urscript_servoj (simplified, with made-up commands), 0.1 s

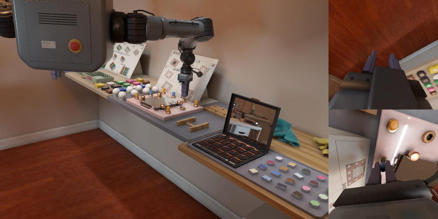R joints 91 57 -112 77 -70 5 44, 514 -466 74, 0 0 -100, -92 39 0, 17. L joints 111 43 -126 105 -65 9 -128, 480 270 141, 0 0 -100, 99 -12 0, 38. Torso joints 498. Base. Camera -1100 -422 543, 94 4 -33, 6 -100 5
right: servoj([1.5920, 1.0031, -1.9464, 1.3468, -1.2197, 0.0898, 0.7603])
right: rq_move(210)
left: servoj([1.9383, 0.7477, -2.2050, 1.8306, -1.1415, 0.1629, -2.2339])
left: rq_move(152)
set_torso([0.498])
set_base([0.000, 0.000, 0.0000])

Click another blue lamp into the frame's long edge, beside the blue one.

right: servoj([1.5787, 0.9960, -1.9468, 1.3367, -1.2071, 0.0891, 0.7581])
right: rq_move(255)
set_base([0.000, 0.000, -0.0003])
